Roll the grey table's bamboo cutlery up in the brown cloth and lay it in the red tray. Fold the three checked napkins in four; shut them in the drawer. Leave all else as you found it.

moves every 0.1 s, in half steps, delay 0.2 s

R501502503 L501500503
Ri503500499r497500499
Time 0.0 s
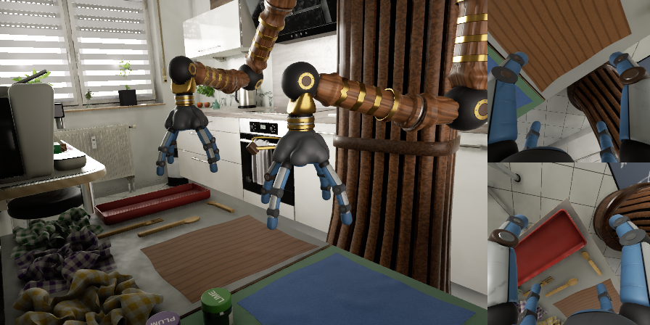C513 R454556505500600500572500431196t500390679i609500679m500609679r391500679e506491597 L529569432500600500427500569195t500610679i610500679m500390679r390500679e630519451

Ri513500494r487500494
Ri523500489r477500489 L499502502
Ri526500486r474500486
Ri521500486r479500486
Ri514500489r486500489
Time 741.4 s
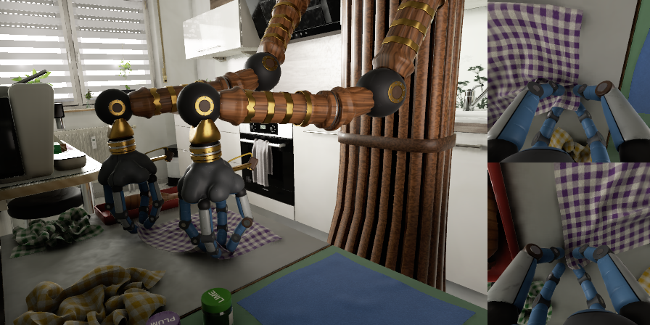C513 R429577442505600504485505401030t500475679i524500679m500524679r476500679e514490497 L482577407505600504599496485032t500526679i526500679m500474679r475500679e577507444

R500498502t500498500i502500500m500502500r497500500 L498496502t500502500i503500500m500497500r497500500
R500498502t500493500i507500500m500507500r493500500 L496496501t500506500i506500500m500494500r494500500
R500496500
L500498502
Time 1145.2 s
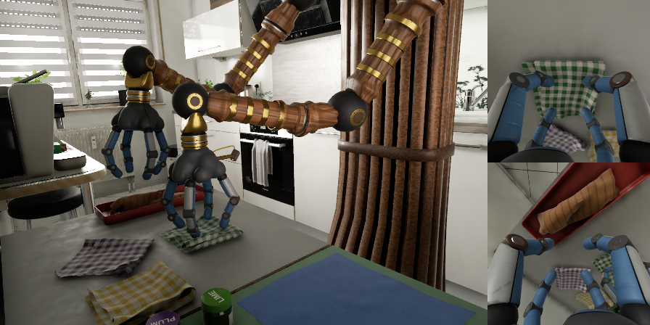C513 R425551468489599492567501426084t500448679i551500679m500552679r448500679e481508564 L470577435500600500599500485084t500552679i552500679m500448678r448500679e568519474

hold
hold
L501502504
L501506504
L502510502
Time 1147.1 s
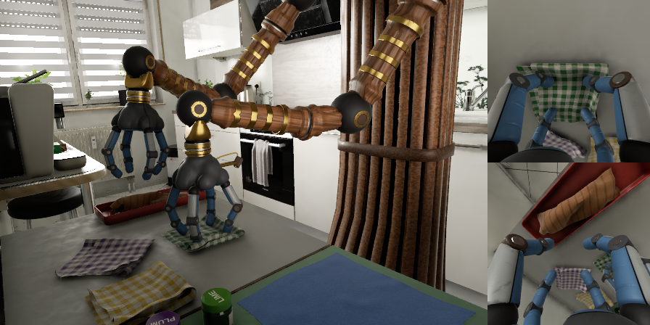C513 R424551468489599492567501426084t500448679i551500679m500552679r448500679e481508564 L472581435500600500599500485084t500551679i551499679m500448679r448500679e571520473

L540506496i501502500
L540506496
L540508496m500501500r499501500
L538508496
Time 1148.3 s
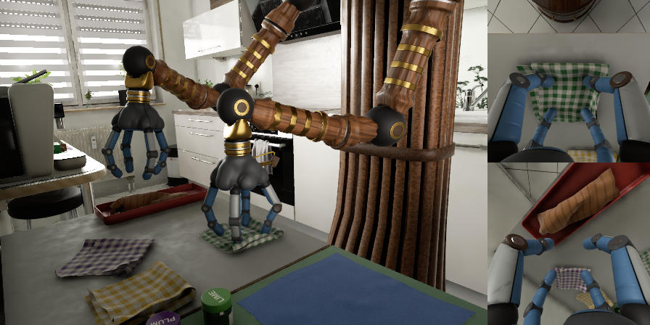C513 R425551468489599492567501426084t500448679i551500679m500552679r448500679e481508564 L494581431500600500599500485084t500552679i552500679m500448679r448500679e592530470

L540506496
L540506496t500502500
L540506496
L540506496m500502499r500500501
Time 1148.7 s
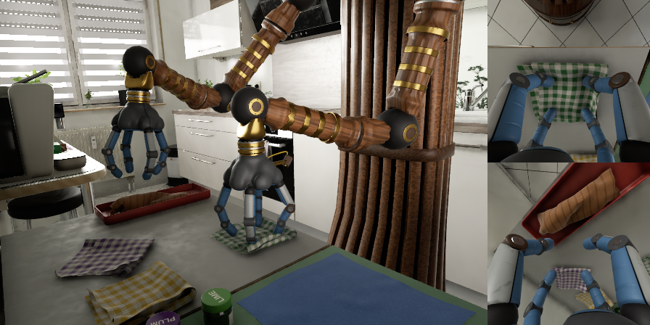C513 R425551468489599492567501426084t500448679i551500679m500552679r448500679e481508564 L502581430500600500599500485083t500551679i552500679m500448679r447500679e599532468

L540508496
L538508496
L536506495t500502500
L531506496m500499500r499501500
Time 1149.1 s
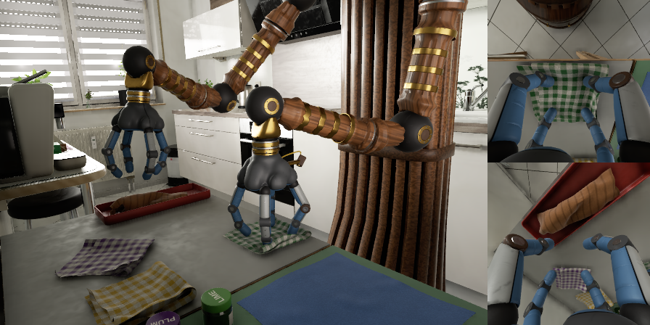C513 R425551468489599492567501426084t500448679i551500679m500552679r448500679e481508564 L510581428500600500599500485082t500551679i552500679m500449678r448500679e607533466

L525508499m500499501
L518506500
Li502501501
hold
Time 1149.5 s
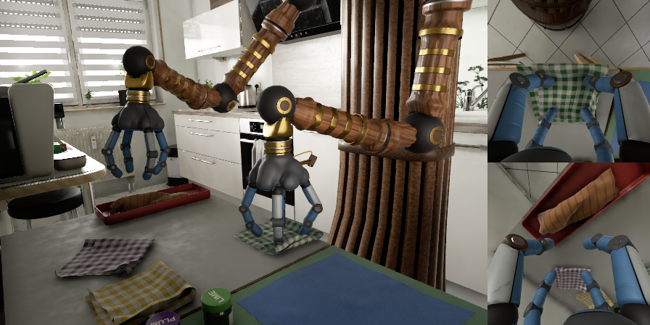C513 R425551468489599492567501426084t500448679i551500679m500552679r448500679e481508564 L516581427500600500599500485083t500552679i551500679m500449678r449500679e612534464

hold
L505506503
L509506506m500499500
L509506506t500500501i501502501
L509506506
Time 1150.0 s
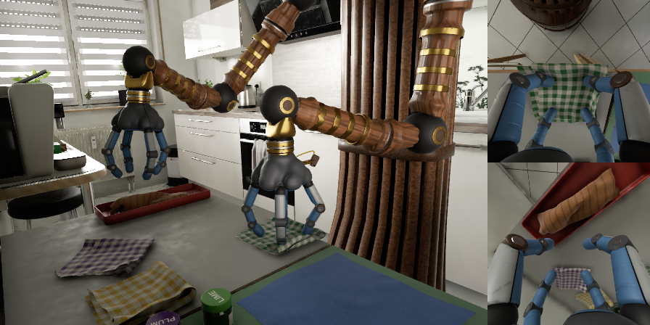C513 R425551468489599492567501426084t500448679i551500679m500552679r448500679e481508564 L517581427500600500599500485084t500552679i552500679m500448679r449500679e614534464

L510506508
L510506508i502501500
L509506506
Lt500501500i503501500r499500501
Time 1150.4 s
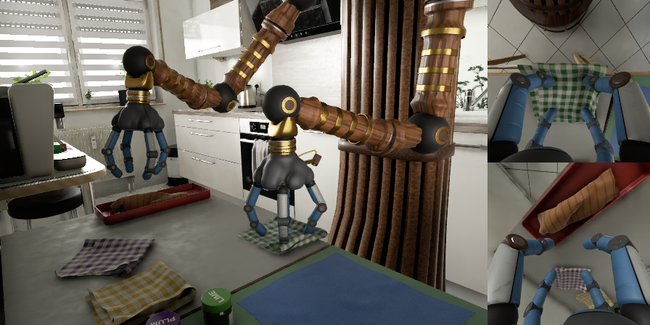C513 R425551468489599492567501426084t500448679i551500679m500552679r448500679e481508564 L519581428500600500599500485083t500552679i551500679m500448679r448500679e615535463

hold
hold
hold
Li501500500r499501500
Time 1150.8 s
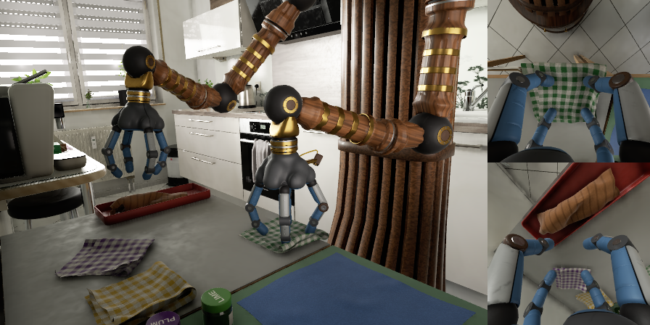C513 R425551468489599492567501426084t500448679i551500679m500552679r448500679e481508564 L519581429500600500599500485084t500552679i552501679m500448679r448500679e616535463

Lm500500501
Lt500501500
Lm501500501
hold
Li501499501
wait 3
Li500499500
Le479500512
hold
hold
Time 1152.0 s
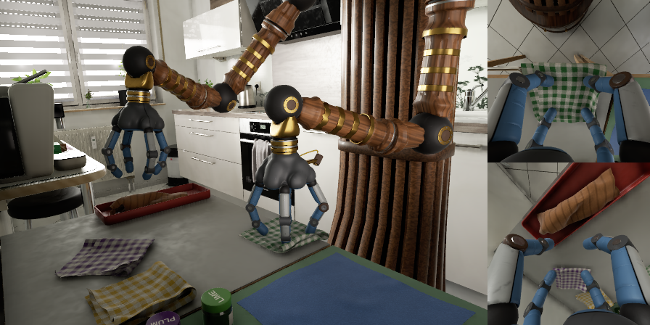C513 R425551468489599492567501426084t500448679i551500679m500552679r448500679e481508564 L519581429500600500599500485084t500552679i552500679m500448679r448500679e616535463

Lt500500499
hold
Lm501499500e479498520
Lt500500501
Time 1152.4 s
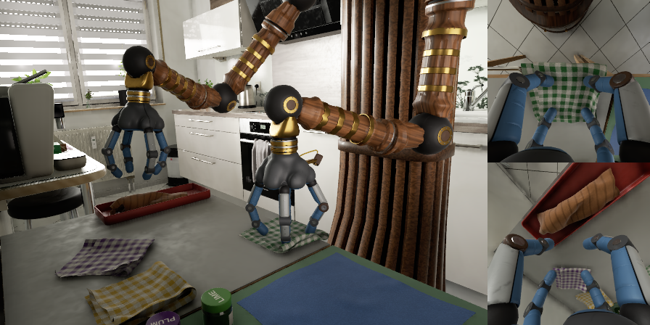C513 R425551468489599492567501426084t500448679i551500679m500552679r448500679e481508564 L519581429500600500599500485084t500552678i552500679m500449679r448500679e616535463

L505506505r499499501
L507506506i499500500e480498524
L507506506r500499500e477498530
L507508506500500498500m500499500e476498536
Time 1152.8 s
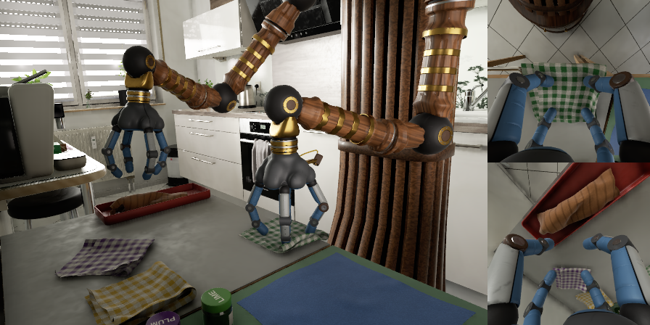C513 R425551468489599492567501426084t500448679i551500679m500552679r448500679e481508564 L519581429500600500599500485084t500552679i552500679m501448679r448500679e616535463

L509508506e474498544
Le461494576
Le454492592
Le459490577
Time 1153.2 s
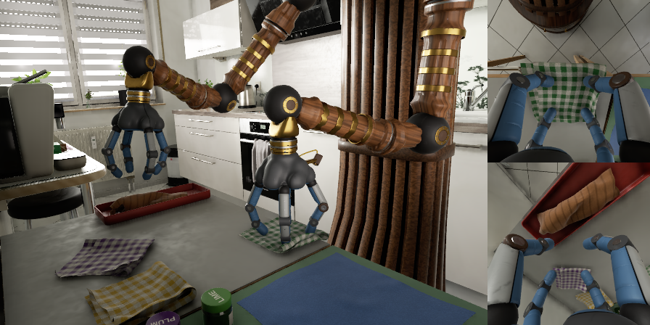C513 R425551467489599492567502426084t500448679i551500679m500552679r448500679e481508564 L519581428500600500599500485084t500552679i552500679m501448679r449500679e613535469

L507506508e464490554
Lm500500501e464488544
L503506505t500500499e463488541
Li501500500r499501501e461486541
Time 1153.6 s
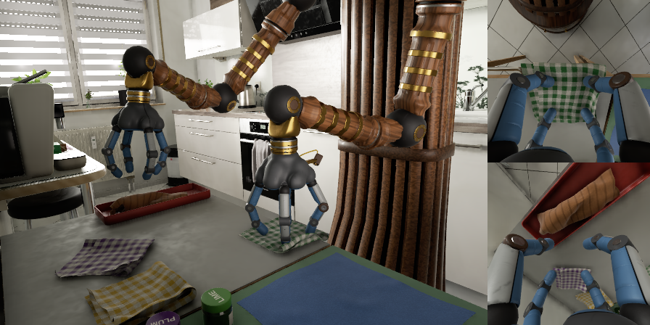C513 R425551468489599492567501426084t500448679i551500679m500552679r448500679e481508564 L519581429500600500599500485084t500552679i551500679m500448679r448500679e609533480

L503506505e461484541
Le459482538
Lt500500501r500500501e456480536
Le454480535
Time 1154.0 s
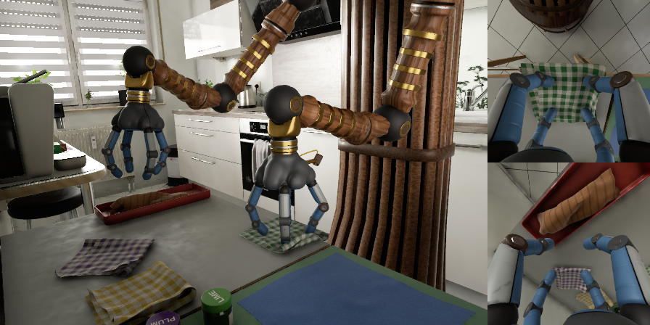C513 R425550468489599492567501426084t500448679i551500679m500552679r448500679e481508564 L519581429500600500599500485083t500552678i552500679m500448679r448500679e603530490

Lm500499500e452478533
Le453476529
L502506502e451474526
Lr500501500e449474526
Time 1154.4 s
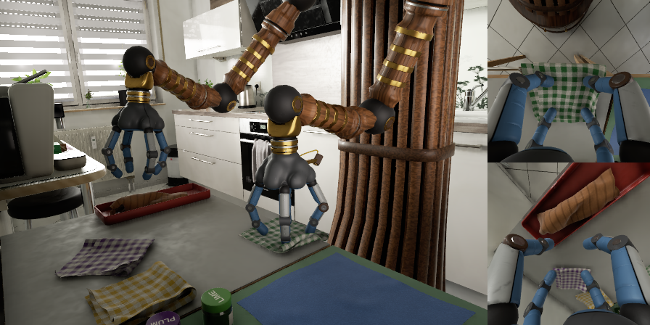C513 R425551468489599492567501426084t500448679i551500679m500552679r448500679e481508564 L519581429500600500599500485083t500551679i552500679m500448679r448500679e597526500

L501506504500498500500e448472524
Le448470522
Le447470519
Lr499500500e445468517
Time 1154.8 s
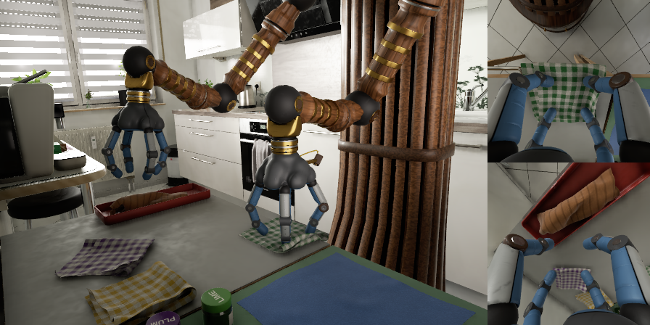C513 R425551468489599492567501426084t500448679i551500679m500552679r448500679e481508564 L519581429500600500599500486084t500551679i552500679m500448679r448500679e589520509

Lt500501500e446466515
Le447466511
Le447464509
Li500501500r500501500e445462507
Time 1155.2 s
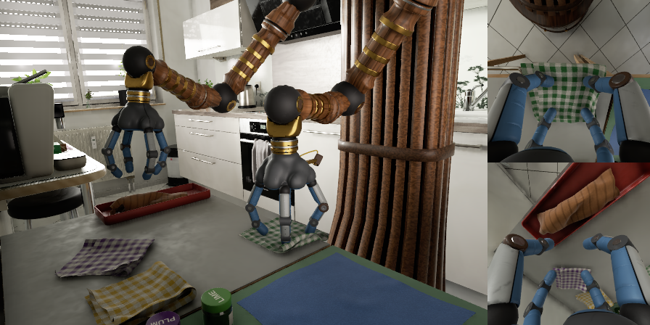C513 R425551468489599492567501426084t500448679i551500679m500552679r448500679e481508564 L519581429500600500599500486084t500552679i552500679m500448679r448500679e580513516

Rt500503500i497500500m500497500r503500500 L502502502e448466503
R500502500t500502499m500496499r504500499 L502494502t500495498i493500498m500507498r507500498e462478496
R499502496t500506499i491500498m500490498r510500498 L501480504t500490497i486500496m500514496r514500496
R500502490500500498500t500501500i498500500m500498500r502500500 L500464502t500487497i482500495m500518495r518500495
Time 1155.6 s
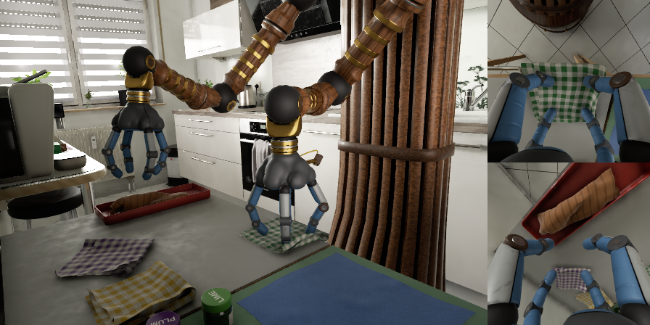C513 R425551468489599492567501426081t500450679i550500679m500550679r449500679e481508564 L519581429500600500599500486084t500552679i551500679m500448679r448500679e572505522

R501504486t500505499i493500498m500493498r507500498 L498456502
R500504490t500499501i503500501m500504501r497500501 L498466502t500507503i510500504m500490504r490500504
R501502496
R500502502r495500502 L500500502
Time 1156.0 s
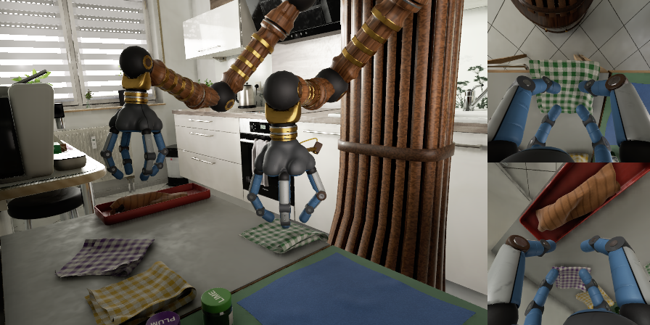C513 R424551464490599493567501426070t500454678i544500677m500544677r456500677e479507562 L519572429500600500599500486054t500539676i534500674m500465674r465500674e570502523

Lm500495501r495500501
R502500500t500499500 L502498502t500503500i504500500m500496500r496500500
R504502493 L498488500
R502506482 L491478494
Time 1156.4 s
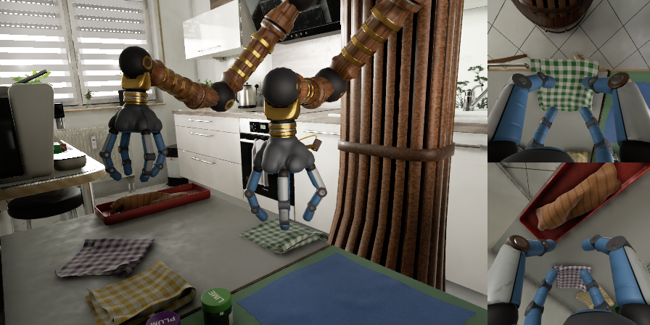C513 R424551464490599492567501426077t500452679i548500679m500548679r452500679e479507561 L519572428500600500599500486079t500549679i549500679m500451679r451500679e569502523

R501510474500498500500 L484472488
R503510466 L479470483500502500500
R503512466 L474476476
R503510466500498498500 L467482471498500502500
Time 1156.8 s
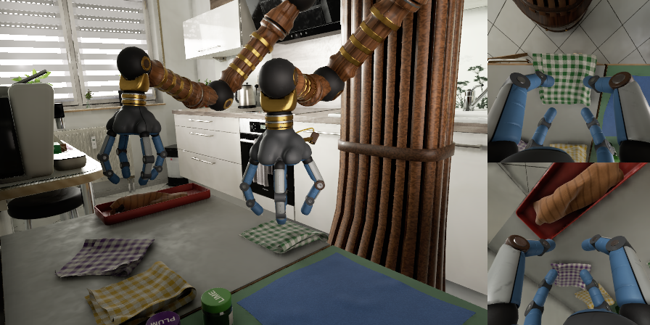C513 R425553457490599493567501426078t500451679i548500679m500548679r452500679e477505556 L516565425500600500599500485083t500551679i552500679m500448679r448500679e565501520

R503510468 L463486470
R504510470500498498500 L460488467e449486450
R504510472 L458490465498500502500e446482448
R504508472500498500500 L455490464497500503500
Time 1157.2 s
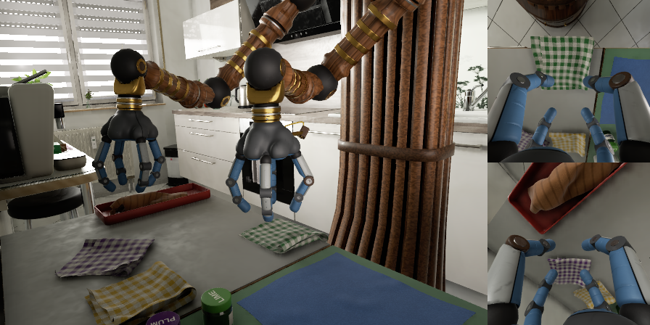C513 R425555450492599493568501427078t500451679i548500679m500548679r452500679e476503551 L509562419500600500599500485084t500551679i552500679m500448679r448500679e559500514

R503508474502498498500 L453490461
R505508477 L453492459
R503508476 L453496461e452478439
R503508476500498500500 L453496463497500503500e456476439
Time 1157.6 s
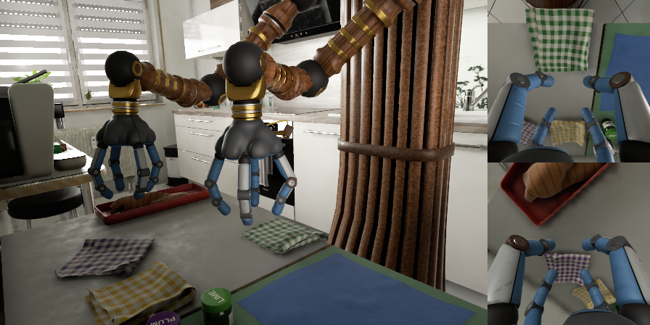C513 R426557443493600495569501428078t500451679i548500679m500548679r452500679e474500543 L497560408499600499599500485084t500551679i552500679m500448679r448500679e548495503

R503510474500498498500 L453496463e460478438
R503510474 L453498463497500503500e461478434
R502510472500500498500 L452500465e461478432
R500510469 L450502465e462476429
